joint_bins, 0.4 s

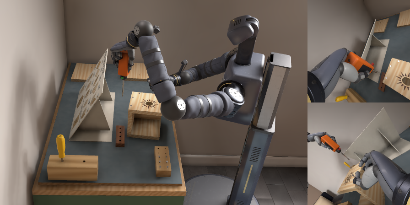R joints 46 26 -67 129 -8 -36 141, 418 132 194, -3 100 1, 99 3 15, 8, tips 18 31 106, 18 63 107, 7 44 74, -10 40 66, -22 39 59. L joints 111 55 -61 88 91 -99 12, 527 306 369, 3 4 -100, -92 39 -1, 33, tips 31 -21 124, 22 -72 126, 6 -66 124, -10 -43 56, -22 -42 51. Torso joints 623. Base. Camera 63 1581 1093, 20 -81 -55, -95 -29 8

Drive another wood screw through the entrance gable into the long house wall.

190 142 104 100 154 182 92 22 128 128 128 128 128 128 128 128 128 128 128 128 128 128 128 135 121 138 175 145 117 189 46 128 128 128 128 128 128 128 128 128 128 128 128 128 128 128 128 128 128 128
